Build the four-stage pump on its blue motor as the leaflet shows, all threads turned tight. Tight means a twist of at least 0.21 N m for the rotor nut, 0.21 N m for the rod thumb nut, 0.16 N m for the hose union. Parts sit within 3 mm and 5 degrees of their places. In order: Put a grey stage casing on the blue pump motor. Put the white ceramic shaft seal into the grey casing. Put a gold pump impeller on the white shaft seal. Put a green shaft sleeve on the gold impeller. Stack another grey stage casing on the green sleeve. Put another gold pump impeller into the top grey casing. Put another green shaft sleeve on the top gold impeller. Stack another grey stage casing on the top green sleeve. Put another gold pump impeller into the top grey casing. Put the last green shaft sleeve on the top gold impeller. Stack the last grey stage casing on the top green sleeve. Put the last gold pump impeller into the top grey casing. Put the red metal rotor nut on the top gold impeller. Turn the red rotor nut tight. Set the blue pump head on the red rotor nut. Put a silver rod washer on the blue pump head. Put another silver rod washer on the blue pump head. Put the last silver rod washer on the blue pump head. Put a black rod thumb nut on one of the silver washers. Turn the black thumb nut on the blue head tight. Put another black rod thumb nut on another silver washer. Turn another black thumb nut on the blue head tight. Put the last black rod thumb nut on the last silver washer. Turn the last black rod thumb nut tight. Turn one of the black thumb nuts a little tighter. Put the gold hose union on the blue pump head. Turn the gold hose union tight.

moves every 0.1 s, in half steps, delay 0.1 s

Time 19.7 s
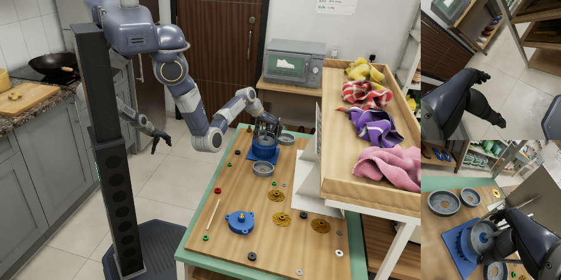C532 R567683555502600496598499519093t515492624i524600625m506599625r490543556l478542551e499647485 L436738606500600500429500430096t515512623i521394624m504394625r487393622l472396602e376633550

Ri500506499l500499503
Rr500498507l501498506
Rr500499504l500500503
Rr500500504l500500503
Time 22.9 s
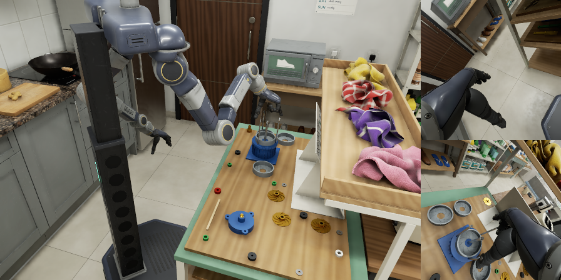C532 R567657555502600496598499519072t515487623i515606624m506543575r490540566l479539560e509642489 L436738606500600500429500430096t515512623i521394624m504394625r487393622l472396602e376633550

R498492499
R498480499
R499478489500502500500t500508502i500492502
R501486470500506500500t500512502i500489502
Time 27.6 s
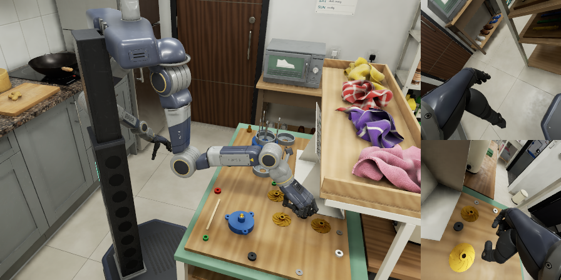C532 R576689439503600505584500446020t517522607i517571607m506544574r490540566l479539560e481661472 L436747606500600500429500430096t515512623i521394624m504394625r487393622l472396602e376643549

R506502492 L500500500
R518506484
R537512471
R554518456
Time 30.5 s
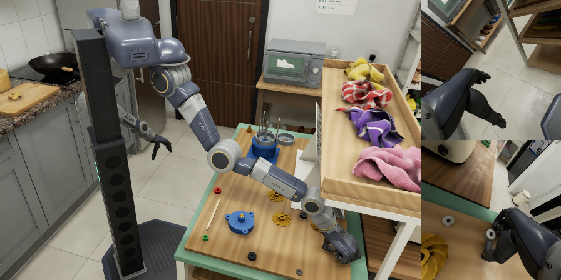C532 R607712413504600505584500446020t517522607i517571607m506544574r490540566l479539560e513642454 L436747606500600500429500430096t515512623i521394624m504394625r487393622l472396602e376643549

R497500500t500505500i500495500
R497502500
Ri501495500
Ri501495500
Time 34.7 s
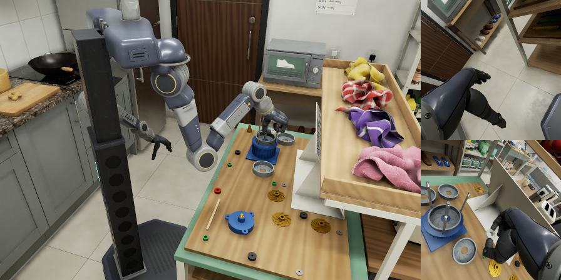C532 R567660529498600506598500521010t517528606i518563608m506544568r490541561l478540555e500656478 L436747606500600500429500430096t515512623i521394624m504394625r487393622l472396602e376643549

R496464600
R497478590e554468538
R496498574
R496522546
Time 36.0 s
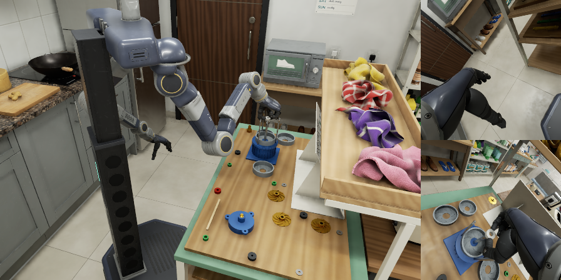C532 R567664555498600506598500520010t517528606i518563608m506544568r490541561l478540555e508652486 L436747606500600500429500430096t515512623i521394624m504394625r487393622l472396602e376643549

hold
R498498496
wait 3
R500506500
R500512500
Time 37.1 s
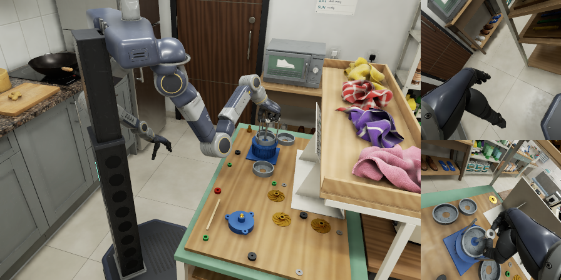C532 R567668554498600506598500520010t517528606i518563608m506544568r490541561l478540555e506654486 L436747606500600500429500430096t515512623i521394624m504394625r487393622l472396602e376643549

R497546500
R497546500
R498536499
R498522499i501497499
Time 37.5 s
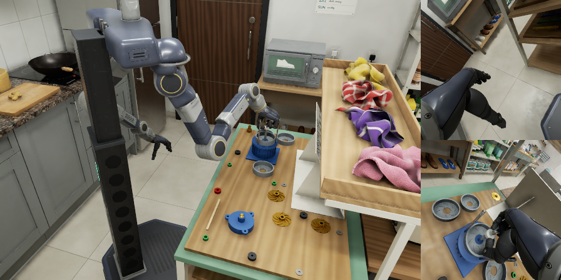C532 R567678554498600506598501520010t517528606i518563608m506544568r490541561l478540555e501656484 L436747606500600500429500430096t515512623i521394624m504394625r487393622l472396602e376643549

R498508499t499500500i500499500
Rt500499500i500501500
Rt500498500i500502500
Rt500496501i500503500
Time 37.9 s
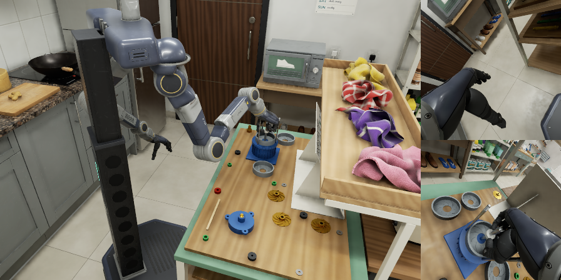C532 R567680554498600506598500520012t517527606i518564608m506544568r490541561l478540555e501656484 L436747606500600500429500430096t515512623i521394624m504394625r487393622l472396602e376643549

hold
Rt500499500i499504500m500500501r500500501l500500501
Rt500501499i499503499m500500504r500500502l500500502
Rm500500505r500499503l501499503
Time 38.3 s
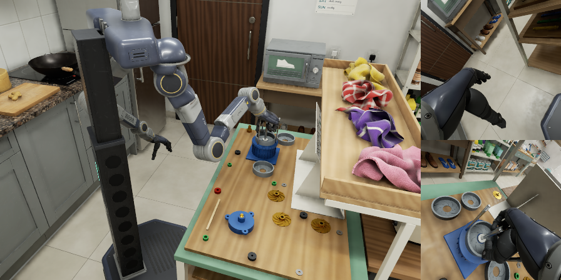C532 R567680554498600506598500520016t517524607i517568608m506544569r490541562l478540556e501656484 L436747606500600500429500430096t515512623i521394624m504394625r487393622l472396602e376643549

Rr500499503
Rm500500502r500500502l500500502
Rm500500501r500500502l500500502
Rm500500501
R498498499
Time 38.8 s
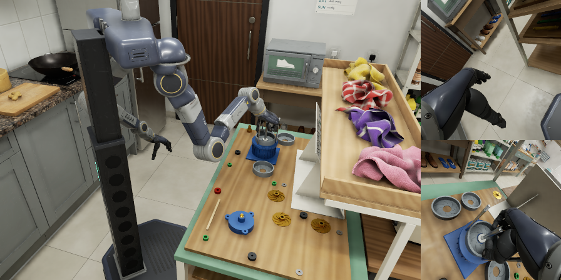C532 R567680554498600506598500520016t517525606i517569608m506543574r491540566l479539560e501656484 L436747606500600500429500430096t515512623i521394624m504394625r487393622l472396602e376643549

R498488499
R498476499
R498458499e523488500
R498442499
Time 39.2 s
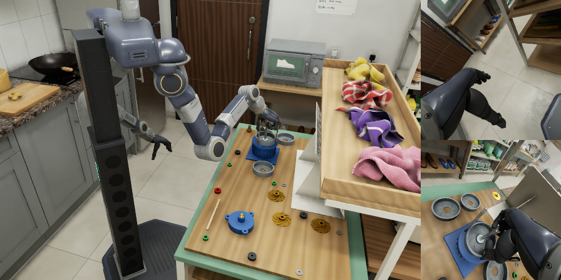C532 R567675554499600506598500520016t517525606i517569608m506543574r491540566l479539560e503655485 L436747606500600500429500430096t515512623i521394624m504394625r487393622l472396602e376643549

R498434499
R498432499
R497432500
R498436499
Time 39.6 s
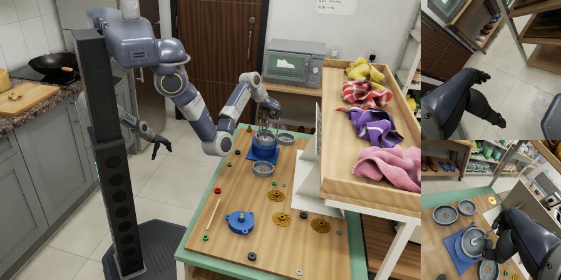C532 R567660554499600506598500520016t517525606i517569608m506543574r491540566l479539560e510651487 L436747606500600500429500430096t515512623i521394624m504394625r487393622l472396602e376643549

R498452499
R498470499
R498484499
hold
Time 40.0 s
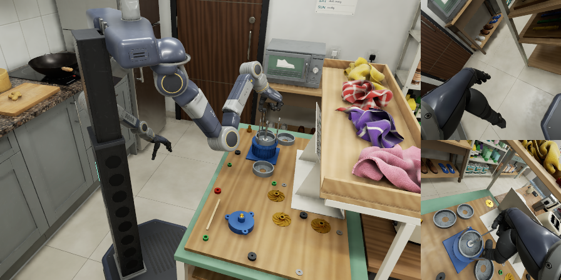C532 R567653554498600506598500520016t517525606i517569608m506543574r491540566l479539560e514648489 L436747606500600500429500430096t515512623i521394624m504394625r487393622l472396602e376643549

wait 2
Rt500499501i500501502m500500501
Rt501494509i500508511m499501512
Rt501481517i502522517m499511532
Rt501472516i502531513m499539546
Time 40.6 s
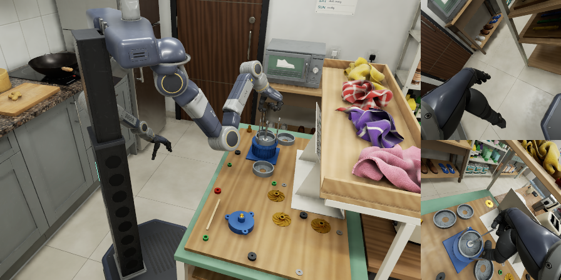C532 R567653554498600506598500521029t518518616i517579620m505544588r491540566l479539560e514648489 L436747606500600500429500430096t515512623i521394624m504394625r487393622l472396602e376643549

Rt498471508i505526505m501559537
Ri503511501m501544519
Rt498491499i505504499m501525502
Rt499496499m501511499
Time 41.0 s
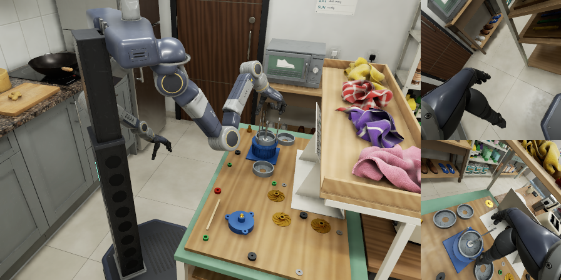C532 R567653554498600506598500520095t516491624i521604625m506598626r491540566l479539560e514648489 L436747606500600500429500430096t515512623i521394624m504394625r487393622l472396602e376643549

hold
Ri500501500m500504500
R498492499
R498478499
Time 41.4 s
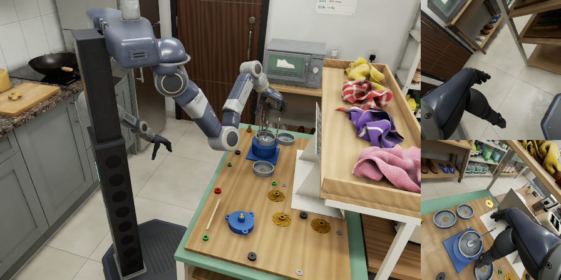C532 R567652554498600506598500520096t516488623i524606624m506606625r491540566l479539560e514648489 L436747606500600500429500430096t515512623i521394624m504394625r487393622l472396602e376643549

R496472492
R491476480
R483492458t499508501i500492501m500491500
R473510435500502500500t499512501i500488501m500488500
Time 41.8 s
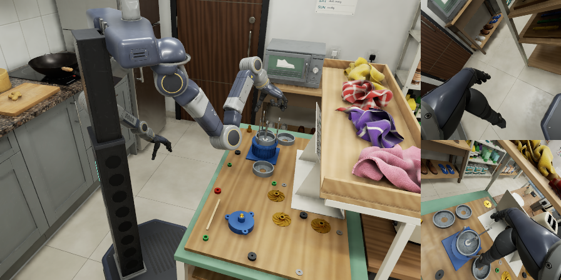C532 R565648550499600506598500521096t515490624i523604625m506604625r491540566l479539560e514648488 L436747606500600500429500430096t515512623i521394624m504394625r487393622l472396602e376643549

R466522415t500513501i500487500m500488500e445538450
R462528404t500512500i500489500m500488500
R461530402497500500500t500513500i500488500m500488500
R462530404497502500500t500513500i500487500m500488500
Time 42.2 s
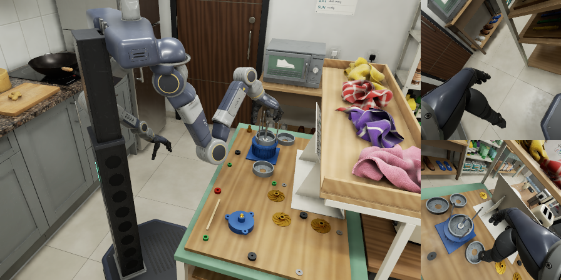C532 R557654530499600506598500519066t515506624i523587625m506588625r491540566l479539560e498657477 L436747606500600500429500430096t515512623i521394624m504394625r487393622l472396602e376643549

R462530404t500513500i500488500m500488500
R462528404t500511500i500488500m500488500
R460528403497502500500t500509500i500489500m500488500
R460530403t500508500i500495500m500495500
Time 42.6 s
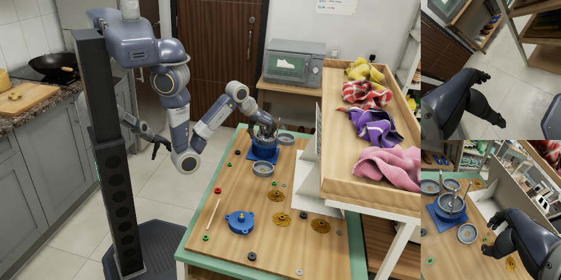C532 R549661509499600505598500518036t515520624i523571625m506573625r491540566l479539560e473663478 L436747606500600500429500430096t515512623i521394624m504394625r487393622l472396602e376643549

R462530404t500503500i500497500m500495500
R463530403497500500500t500503500
R464530401t500502499i500497499m500497499r500500499l500500499
R466530403497502500500t500502500i500499500m500499500r499500500l500500499
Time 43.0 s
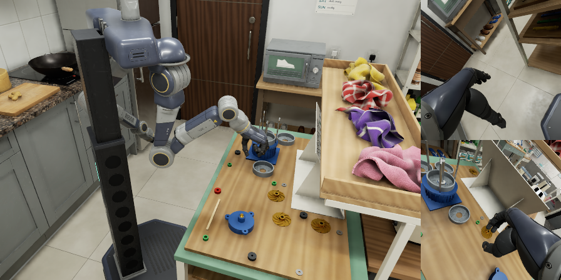C532 R542666490499600505598500517029t515525624i523568625m506568625r491540566l479539560e458662486 L436747606500600500429500430096t515512623i521394624m504394625r487393622l472396602e376643549

R479532403l501500500
R498534401497502500500l500500501
R527532406
R554528420497502500500
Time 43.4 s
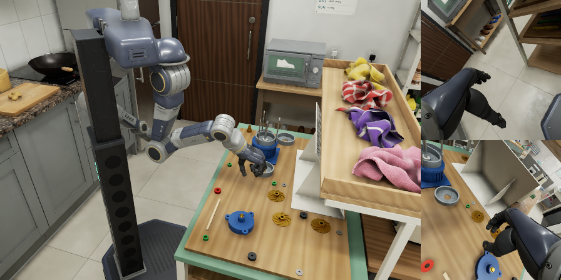C532 R540674466499600503599500516027t515526624i523568625m506568625r490540566l479539560e459662490 L436747606500600500429500430096t515512623i521394624m504394625r487393622l472396602e376643549

R577524437
R592518453
R599514467497502497500
R602514472
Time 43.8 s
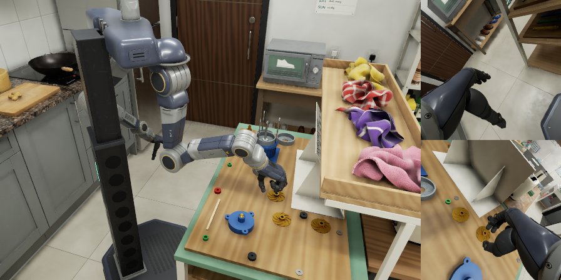C532 R559679454499600502599501515027t515526624i523568625m506568625r490540566l478539560e474663478 L436747606500600500429500430096t515512623i521394624m504394625r487393622l472396602e376643549

R604512476e567484443
R604512476498502499500e568478445
R601514474
R601514477497502497500
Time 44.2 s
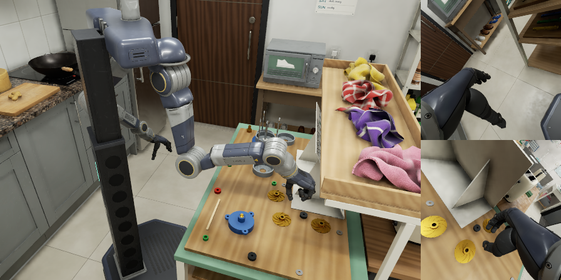C532 R582682448499600502599501514026t515526624i523568625m506568625r490540566l478539560e490658466 L436747606500600500429500430096t515512623i521394624m504394625r487393622l472396602e376643550

R594520479
R578534483
R553548489
R529556496
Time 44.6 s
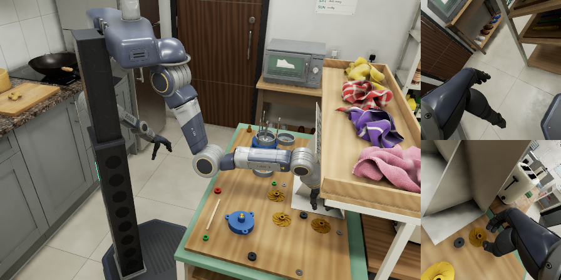C532 R600690444499600501599501513026t515526624i523568625m506568625r490540566l478539560e502652460 L436747606500600500429500430096t515512623i521394624m504394625r487393622l472396602e376643550

R513554500
R503542503
R499526502
hold
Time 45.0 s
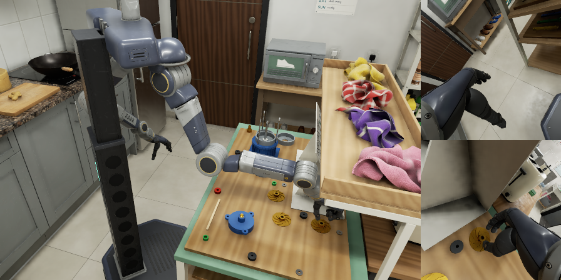C532 R602699443500600501599500513026t515526624i523568625m506568625r490540566l478539560e503651461 L436747606500600500429500430096t515512623i521394624m504394625r487393622l472396602e376643549

hold
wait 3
R497498503
hold
R496498502
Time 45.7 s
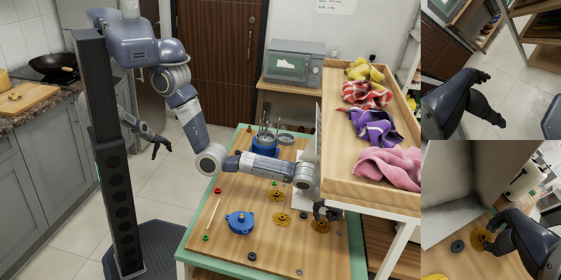C532 R602700444500600500599500513026t515526624i523568625m506568625r490540566l478539560e503652461 L436747606500600500429500430096t515512623i521394624m504394625r487393622l472396602e376643549

hold
hold
R499510502
R499522502
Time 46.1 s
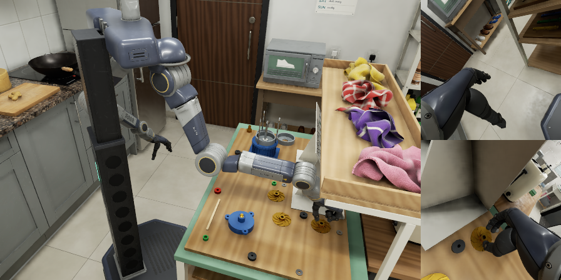C532 R601700444500600500599500513026t515526624i523568625m506568625r490540566l478539560e503652461 L436747606500600500429500430096t515512623i521394624m504394625r487393622l472396602e376643549

R498526499500502500500
R498522499
R499514502
R499504502498500499500
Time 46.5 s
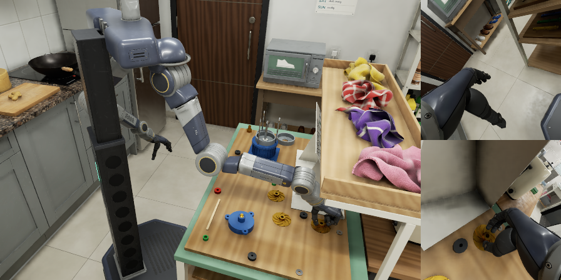C532 R602705444500600501599500512026t515526624i523568625m506568625r490540566l478539560e503652462 L436747606500600500429500430096t515512623i521394624m504394625r487393622l472396602e376643549

R497498500
Rt500505500i500496500m500496500
Ri500495500m500495500
Rt500505500i500495500m500495500
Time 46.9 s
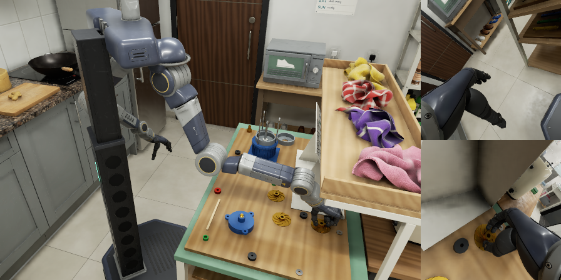C532 R601706444500600500599500512022t515528625i523566626m506566625r490540566l478539560e503652462 L436747606500600500429500430096t515512623i521394624m504394625r487393622l472396602e376643549

Rt500505500i500495500m500495500
Rt500505500i500495500m500495500
Rt500500499i500494500m500494500
Rt500504499i500498499m500498499l501500499
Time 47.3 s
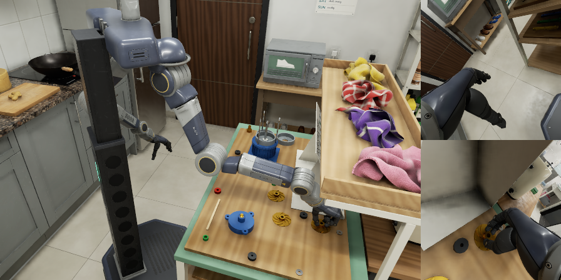C532 R601706444500600500599500512014t515531625i524561626m506561626r490540566l478539560e503652462 L436747606500600500429500430096t515512623i521394624m504394625r487393622l472396602e376643549

Rt501509497i499497498m500497498r500500497l501500497
Rt501511497m500499498
Rm500497498l501500497
Ri500496499r500500497l501500497
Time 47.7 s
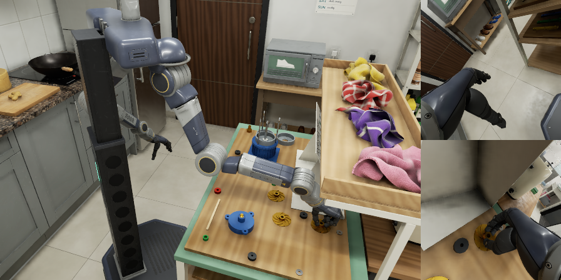C532 R601706444500600500599500512013t515532624i524561625m506561625r490540564l479539557e503652462 L436747606500600500429500430096t515512623i521394624m504394625r487393622l472396602e376643549

Rt500508498
hold
Rr500501497l500501498
hold
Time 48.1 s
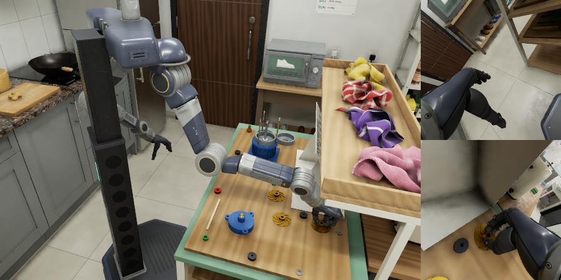C532 R601706444500600500599500512013t515533624i524560625m506560625r490540561l479539555e503652462 L436747606500600500429500430096t515512623i521394624m504394625r487393622l472396602e376643549

R499496502
R499484502t501508498r500501498l500501499
R497466500
R494440501
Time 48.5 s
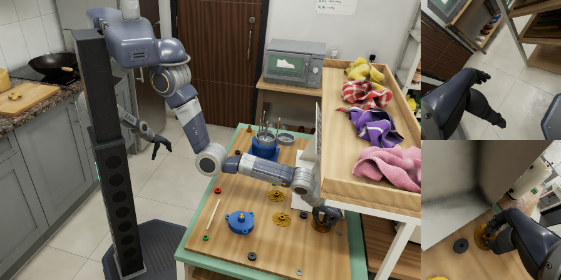C532 R602704444500600500599500512013t515533624i524560625m506560625r490541558l478541553e503652462 L436747606500600500429500430096t515512623i521394624m504394625r487393622l472396602e376643549

R490418502
R477404507
R461402513
R441414519
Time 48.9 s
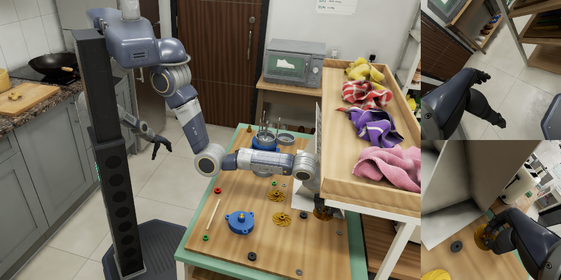C532 R598686445501600500599499512013t515533624i524561625m506560625r490541558l478541553e501653462 L436747606500600500429500430096t515512623i521394624m504394625r487393622l472396602e376643549

R423430525500496500500e458520507
R408450531
R400466535500496503500
R402476541500496503500t502508498i498495499m500496499r500501500
